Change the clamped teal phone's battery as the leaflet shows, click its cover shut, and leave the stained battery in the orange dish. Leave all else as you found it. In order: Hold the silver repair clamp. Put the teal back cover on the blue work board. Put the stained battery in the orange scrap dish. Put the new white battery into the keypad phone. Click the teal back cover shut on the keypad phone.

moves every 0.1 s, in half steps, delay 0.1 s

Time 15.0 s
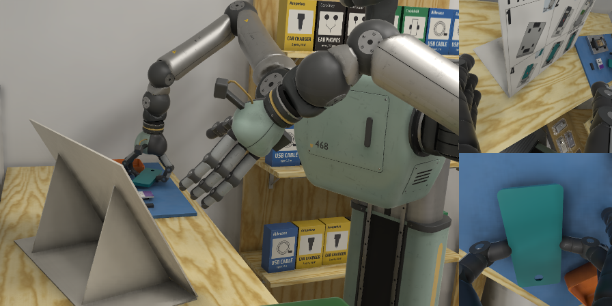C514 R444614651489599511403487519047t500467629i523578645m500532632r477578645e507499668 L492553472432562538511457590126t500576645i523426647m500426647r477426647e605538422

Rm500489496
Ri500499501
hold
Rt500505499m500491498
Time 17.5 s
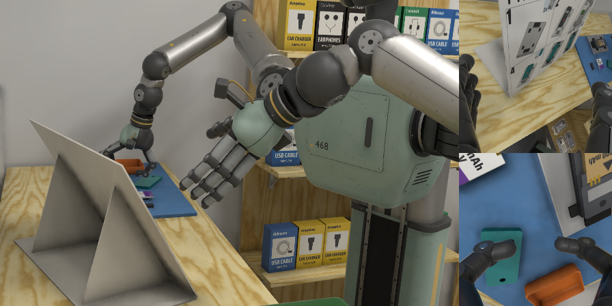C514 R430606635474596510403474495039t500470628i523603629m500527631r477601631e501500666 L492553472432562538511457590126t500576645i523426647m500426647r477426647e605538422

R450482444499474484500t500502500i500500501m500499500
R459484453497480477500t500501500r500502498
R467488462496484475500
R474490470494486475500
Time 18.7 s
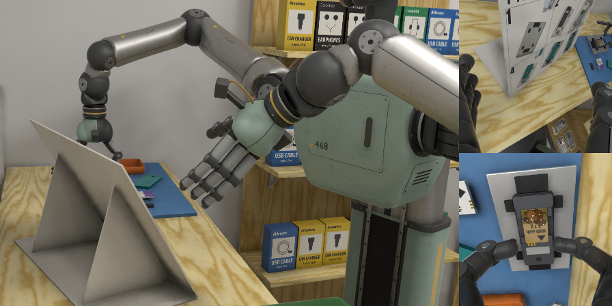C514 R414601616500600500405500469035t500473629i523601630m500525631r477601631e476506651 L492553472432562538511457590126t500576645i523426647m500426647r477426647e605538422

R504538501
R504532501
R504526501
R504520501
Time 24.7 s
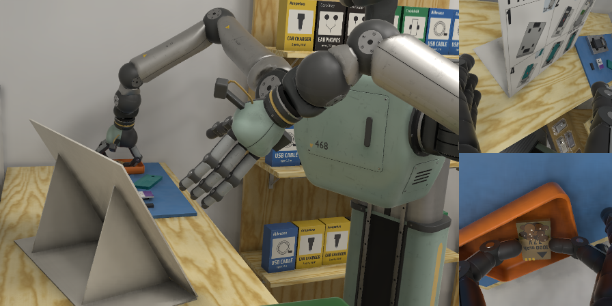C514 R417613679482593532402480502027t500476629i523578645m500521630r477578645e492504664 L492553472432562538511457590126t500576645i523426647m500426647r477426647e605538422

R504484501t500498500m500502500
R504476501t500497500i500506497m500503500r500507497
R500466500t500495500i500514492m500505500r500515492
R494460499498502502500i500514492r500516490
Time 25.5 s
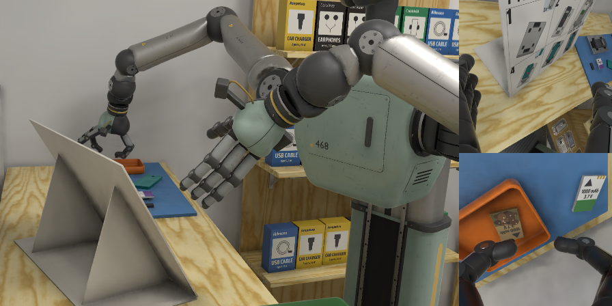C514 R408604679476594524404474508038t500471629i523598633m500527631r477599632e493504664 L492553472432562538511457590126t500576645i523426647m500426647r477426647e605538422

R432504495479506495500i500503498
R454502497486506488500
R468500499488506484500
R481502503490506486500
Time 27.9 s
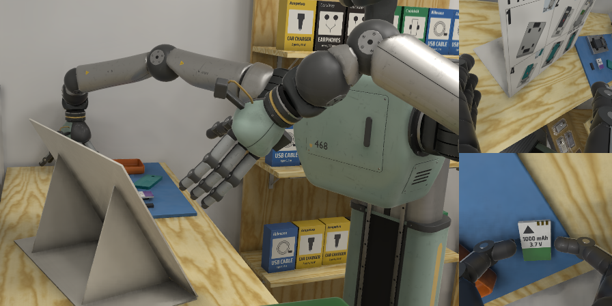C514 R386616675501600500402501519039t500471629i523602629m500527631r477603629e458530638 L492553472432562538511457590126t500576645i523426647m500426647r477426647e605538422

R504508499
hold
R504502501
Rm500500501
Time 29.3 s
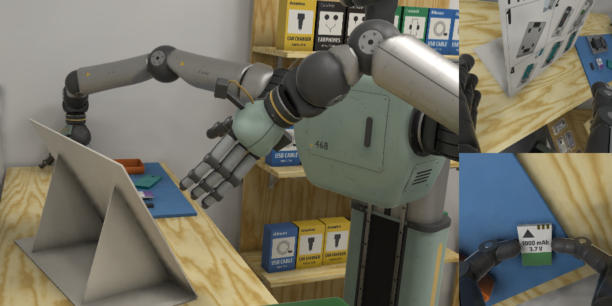C514 R386617675500600500402500519031t500475628i523602629m500524630r477603629e458530639 L492553472432562538511457590126t500576645i523426647m500426647r477426647e605538422

Ri500496504
Rt500503500i500496504r500494505
Rr500494504
R506496499
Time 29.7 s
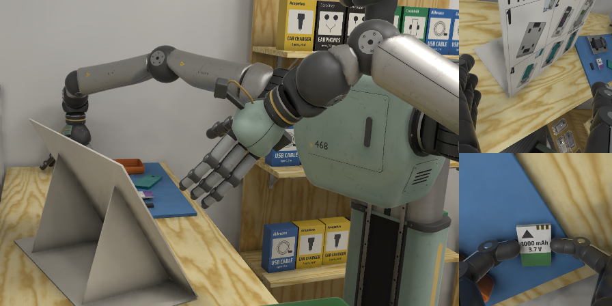C514 R386617675500600500402500519030t500475628i523598634m500522629r477596634e458530639 L492553472432562538511457590126t500576645i523426647m500426647r477426647e605538422

R504492499i500499501m500495499r500496503
R504486501i500498502
R504480501t500503499
R504474499t500504499i500499500m500495499
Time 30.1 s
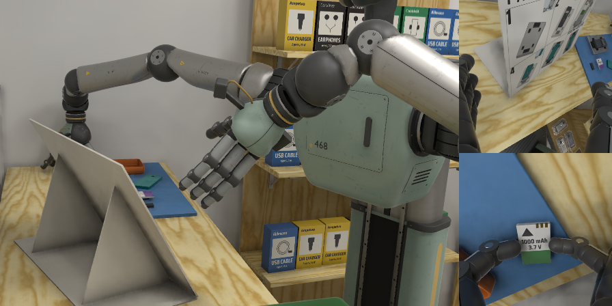C514 R386616675500600500402500520028t500476629i523596635m500521630r477592638e458530639 L492553472432562538511457590126t500576645i523426647m500426647r477426647e605538422

R504470499i500499500m500494498r500498501
R504478499t500505498i500498502m500493497r500498501
Rt500506498i500493504m500492497r500497502
Rt500506497m500491496r500495503
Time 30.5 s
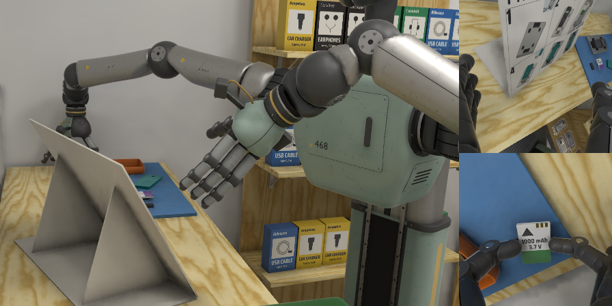C514 R386611675500600500402500520027t500476629i523594636m500521630r477590639e458528638 L492553472432562538511457590126t500576645i523426647m500426647r477426647e605538422

Rt500507497i500494504m500490496r500494503
R502496498i500493504m500489496r500495503
R505490493501488504500i500493504r500495503
R511480481504472511500m500489495r500495503e524474530
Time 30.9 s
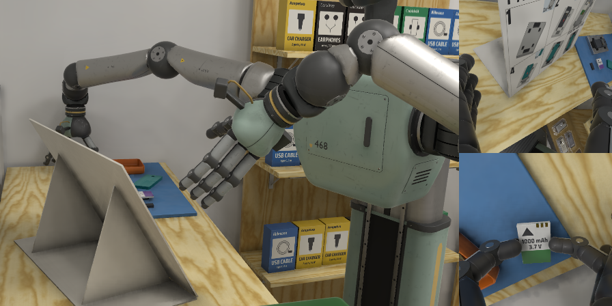C514 R386611675500600500402500518027t500476629i523585642m500521631r477584642e458528638 L492553472432562538511457590126t500576645i523426647m500426647r477426647e605538422

R516476478506466511500i500495502r500497501e534474544
R518476478507468509500e532486543
R515478480507470507500i500497501r500499500e534494544
R511480480507470507500r500498501
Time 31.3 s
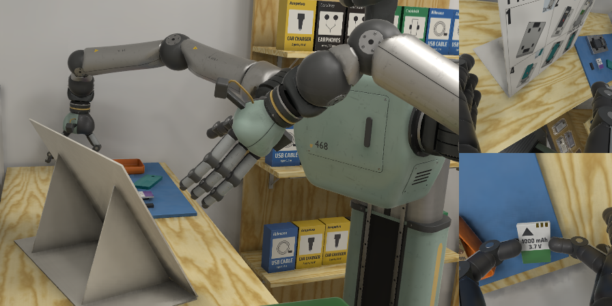C514 R388607671491600503400492495027t500476629i523579644m500521631r477580644e465523647 L492553472432562538511457590126t500576645i523426647m500426647r477426647e605538422

R511480480509470507500
R514478478509470509500e537488536
R514476478509466509500
R514474478511466510500
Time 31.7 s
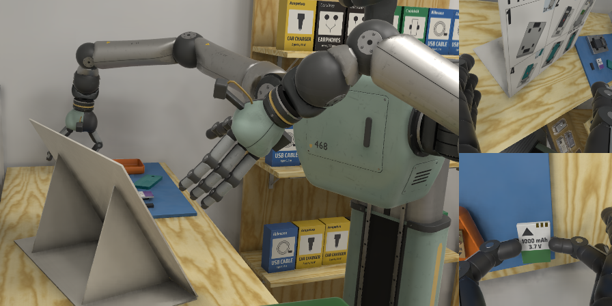C514 R389603667484598507405487471027t500476629i523578645m500521631r477578645e473521656 L492553472432563538511457590126t500576645i523426647m500426647r477426647e605538422

R516474478513466510500
R518470473517454511500
R522464465522440512500
R525468459523432506500
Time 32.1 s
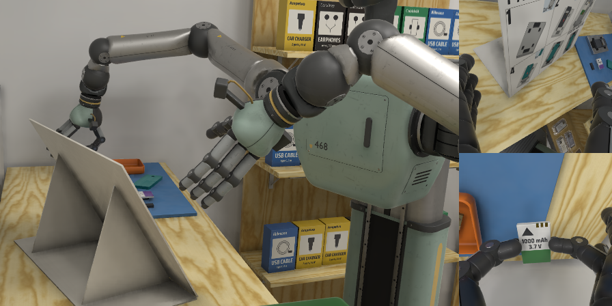C514 R392597662474596512421485441027t500476629i523578645m500521631r477578645e482514661 L492553472432562538511457590126t500576645i523426647m500426647r477426647e605538422

R525478459522432499500
R523490459521430495500
R520496461519430493500
R523498459520430491500
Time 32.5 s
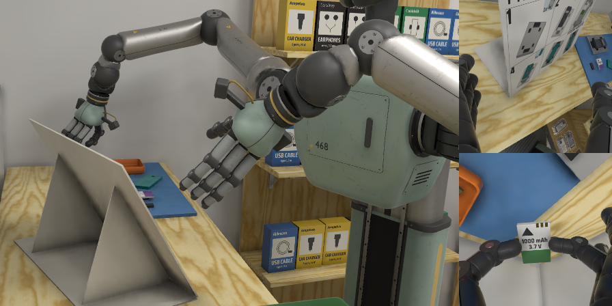C514 R397594653468594513462499408027t500476629i523578645m500521631r477578645e489506662 L492553472432562538511457590126t500576645i523426647m500426647r477426647e605538422

R525496459520430491500
R525496459520430491500
R525496459522430491500e499470480
R523498459519430493500e499470478
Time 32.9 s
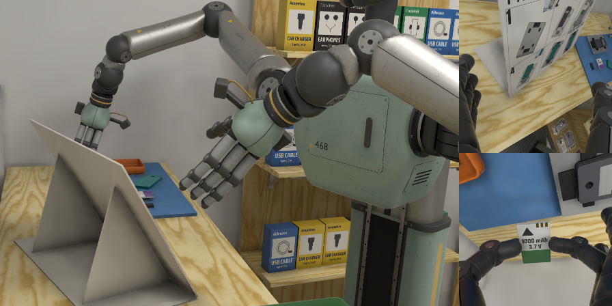C514 R401594645469594511507514401027t500476629i523578645m500521631r477578645e490500659 L492553472432562538511457590126t500576645i523426647m500426647r477426647e605538422

R523498459519428493500
R524498461520428491500
R522498461518430491500
R520504461513432484500
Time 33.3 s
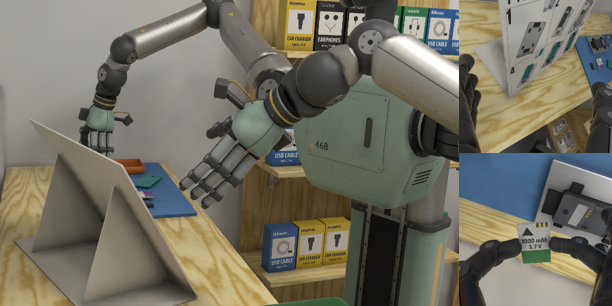C514 R405594636469595509557526422027t500476629i523578645m500521631r477578645e490494655 L492553472432562538511457590126t500576645i523426647m500426647r477426647e605538422

R520510461510432477500
R518514464506434473500
R520516465503434470500
R520516465499432469500
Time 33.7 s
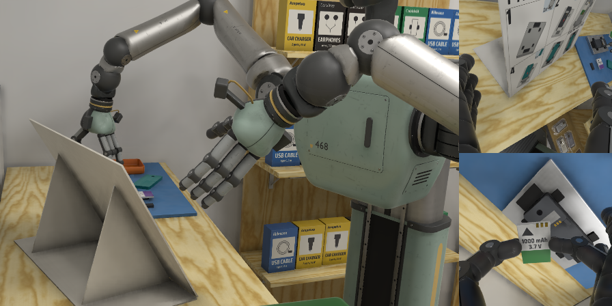C514 R410597626484599503594516469027t500476629i523578645m500521631r477578645e486491649 L492553472432562538511457590126t500576645i523426647m500426647r477426647e605538422

R518516464495432469500
R517516466492436472500
R517518468490440476500
R513520480491460482500
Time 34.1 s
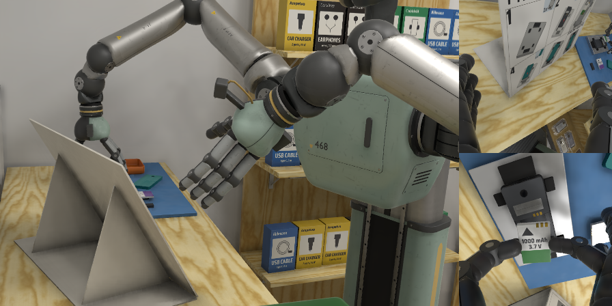C514 R413601618507600498598494518027t500476629i523578645m500521631r477578645e476492639 L492553472432563538511457590126t500576645i523426647m500426647r477426647e605538422

R507522491495480491500
R505516497
hold
hold
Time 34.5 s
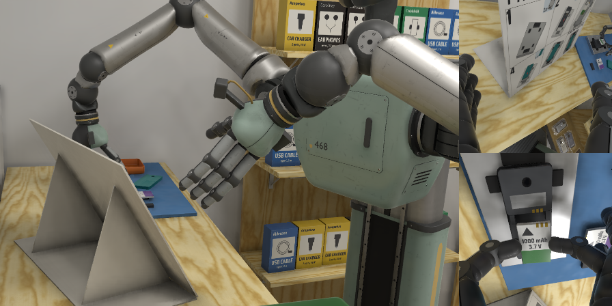C514 R414606616514599496594488532027t500476629i523578645m500521631r477578645e472494634 L492553472432562538511457590126t500576645i523426647m500426647r477426647e605538422

hold
R502504502
R501512504500498502500
R501514504
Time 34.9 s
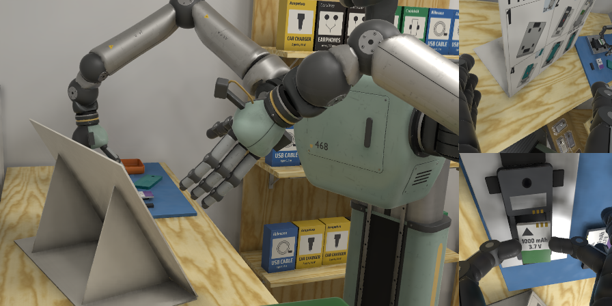C514 R414606616513599496594489532027t500476629i523578645m500521631r477578645e471494634 L492553472432562538511457590126t500576645i523426647m500426647r477426647e605538422

R502510502500500500500
hold
R504498501
R503498505
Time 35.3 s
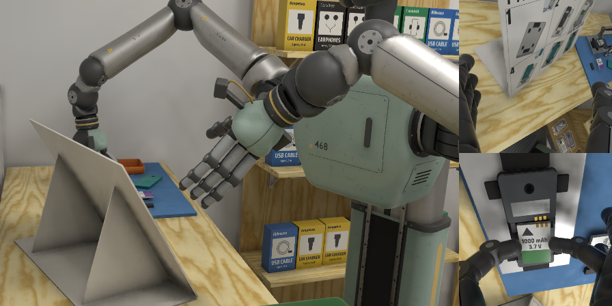C514 R414609617513599496594489533027t500476629i523578645m500521631r477578645e470496634 L492553472432562538511457590126t500576645i523426647m500426647r477426647e605538422

R501498506502500502500
R501498504510500504500
R502500502517500505500
R498502500514500504500
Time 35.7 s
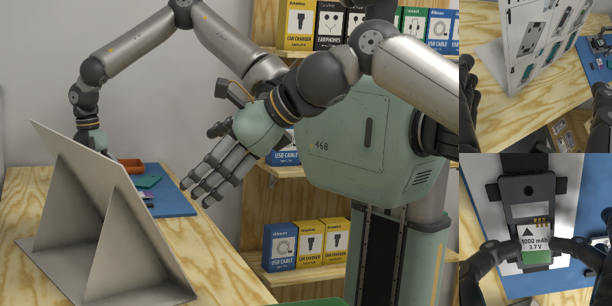C514 R414609617512599499594489533027t500476629i523578645m500521631r477578645e470495634 L492553472432562538511457590126t500576645i523426647m500426647r477426647e605538422

R496500497
R498500500499500508500
R500500500496500514500
R502500498494500511500
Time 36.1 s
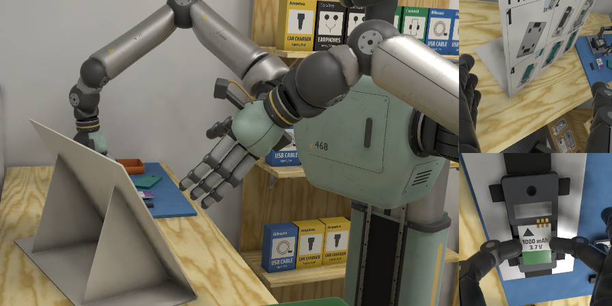C514 R413609617507600504594492532027t500477629i523578645m500522631r477578645e470494632 L492553472432562538511457590126t500576645i523426647m500426647r477426647e605538422

R502502498497500508500
R502504498
R504502499500500502500
hold
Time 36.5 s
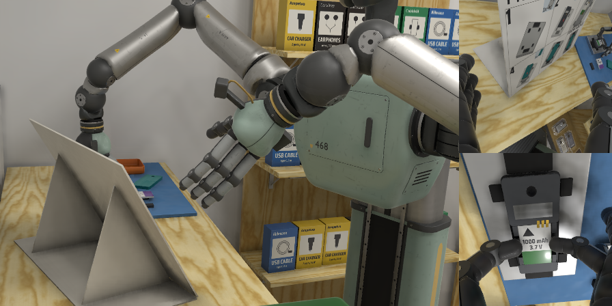C514 R413610617503600502595497532027t500477629i523578645m500522631r477578645e472494636 L492553472432562538511457590126t500576645i523426647m500426647r477426647e605538422

hold
R504500501t500505498m500491496
Rt500502500m500497499
R504498501t500499500m500501500
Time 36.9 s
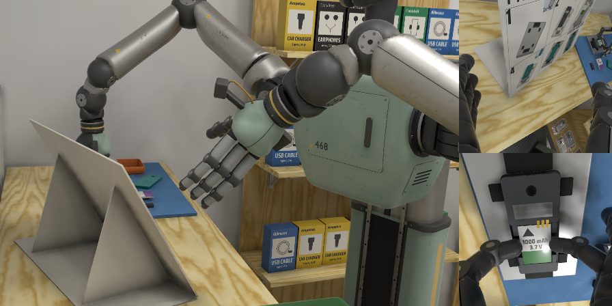C514 R414610617502600502595497532027t500477629i523578645m500522631r477578645e473494636 L492553472432562538511457590126t500576645i523426647m500426647r477426647e605538422

R502494500
R502486500t500498500m500502500
R504478501t500497500i500507497m500503500r500507497e505486493
R508474503501502504500t500494500i500515492m500506500r500514492e514480498
R513474508500504510500t500491500i500516491m500508500r500517490
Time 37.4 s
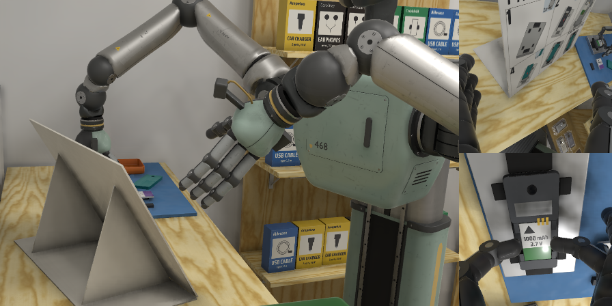C514 R414608617502600502595497532030t500475629i523579644m500524631r477579645e474493636 L492553472432562538511457590126t500576645i523426647m500426647r477426647e605538422

R522480518503508519500t500489504i500515490m500510504r500516489
R529486525504510525500t500490506i500511492m500509506r500511491
R535488532504514529500i500508494r500507494
R541490537504518529500t500497503
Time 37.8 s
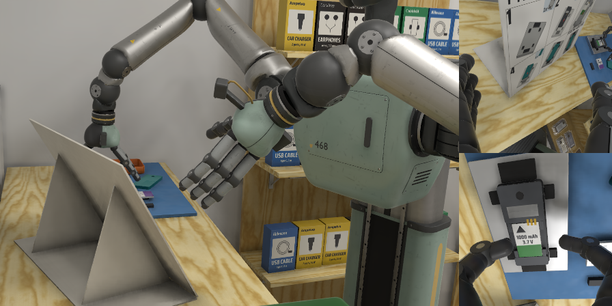C514 R417604621490599504596509527051t500465632i523598633m500534635r477598633e482488642 L492553472432562538511457590126t500576645i523426647m500426647r477426647e605538422

R551492549503522523500
R559494560500526514500i500501499r500501499e568492543
R562496567497530506500e566504547
R562500567495530495500e553502535
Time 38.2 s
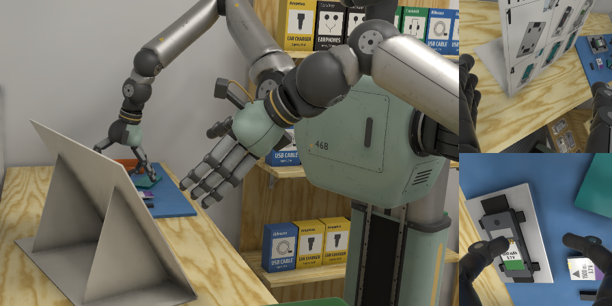C514 R427603631474596508596525511057t500462636i523601630m500537637r477602630e498485652 L492553472432562538511457590126t500576645i523426647m500426647r477426647e605538422

R555504561492526485500i500502498e535506524
R545506552489522478500e522520528
R534508540488518476500e507522521
R529508533490516476500e493514509
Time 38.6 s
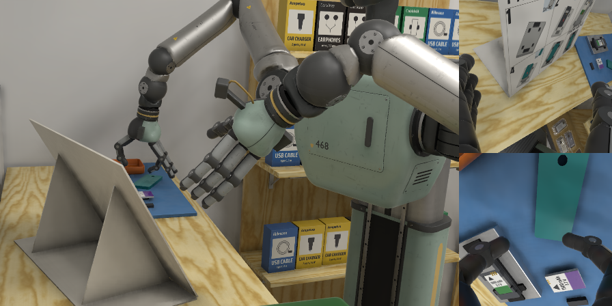C514 R438604643482598507598519492057t500462635i523601631m500537637r477602629e507487659 L492553472432562538511457590126t500576645i523426647m500426647r477426647e605538422

R522506526491512480500
R516502517494508487500
R509500507
R504498501500500498500
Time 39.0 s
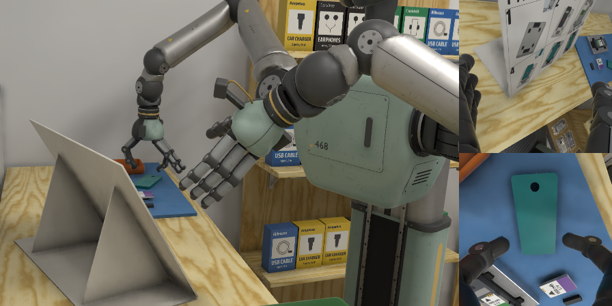C514 R444606650499600500598501480057t500462635i523601631m500537637r477602629e506490661 L492553472432562538511457590126t500576645i523426647m500426647r477426647e605538422

hold
R502498500
hold
hold
R503510505
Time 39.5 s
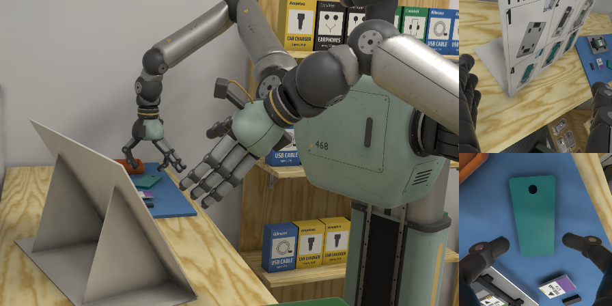C514 R444606650500600500598500480057t500462635i523601631m500537637r477602629e506490661 L492553472432562538511457590126t500576645i523426647m500426647r477426647e605538422

R505524507500502500500
R505528507
R503526505
R504522503
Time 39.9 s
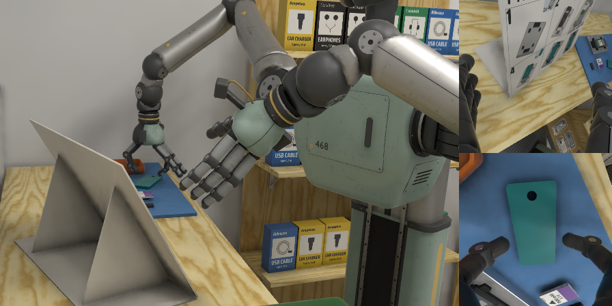C514 R444610651500600500598500479057t500462635i523601631m500537637r477602629e504492662 L492553472432562538511457590126t500576645i523426647m500426647r477426647e605538422

R504520499
R502516498
R502514500
hold
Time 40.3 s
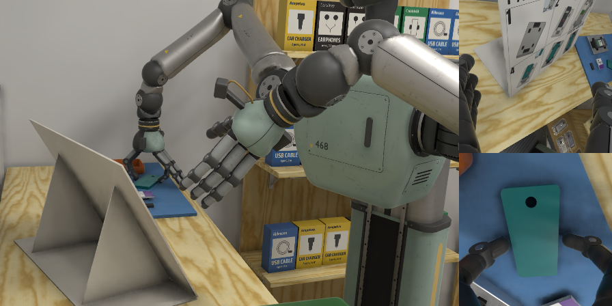C514 R445615651500600500598500479057t500462635i523601631m500537637r477602629e502494663 L492553472432562538511457590126t500576645i523426647m500426647r477426647e605538422

hold
hold
R504504501t500501498i500502498m500498497
Rt500504494m500495494
hold
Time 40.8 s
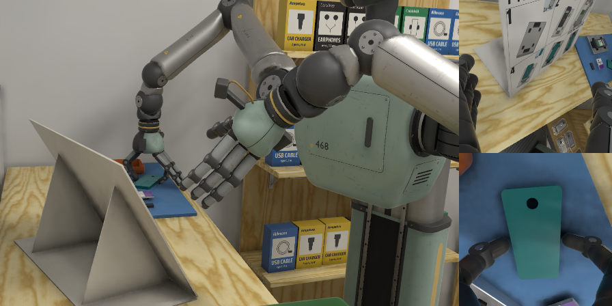C514 R444615652499600500598501479056t500463635i523601631m500537637r477602629e502495663 L492553472432562538511457590126t500576645i523426647m500426647r477426647e605538422

Rm500495497
Rt500500502i500502498m500498500
Rt500501504i500500499m500494500r500497503
Rt500505503i500497503m500490498r500494505
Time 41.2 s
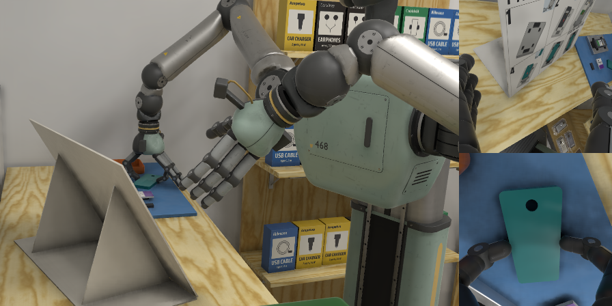C514 R444616652500600500598500479050t500465629i523600631m500533632r477602629e502495663 L492553472432562538511457590126t500576645i523426647m500426647r477426647e605538422

Rt500507501i500494504m500489497r500494505
Rt500508498i500494504m500490495r500494505
Rt500509495i500494505m500489495r500494505
Rt500507495i500493504m500493498r500493505
